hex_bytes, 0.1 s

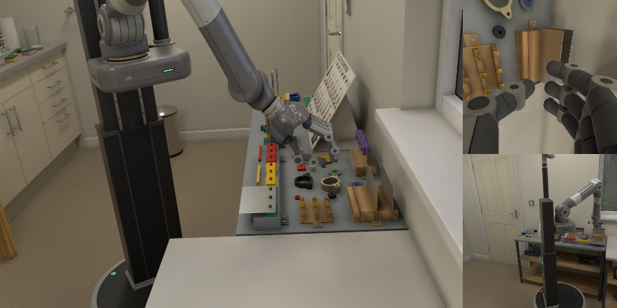R 198 526 1162, 67 73 -10, 73 -68 -9, 13, tips 0 -19 176, 30 17 178, 0 17 178, -30 17 178. Base. Camera 1457, -4 39 92, 100 10 0

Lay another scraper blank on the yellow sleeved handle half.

80E8A78EC8BC8267E3EAE800800800800800800800800800800800800800800800
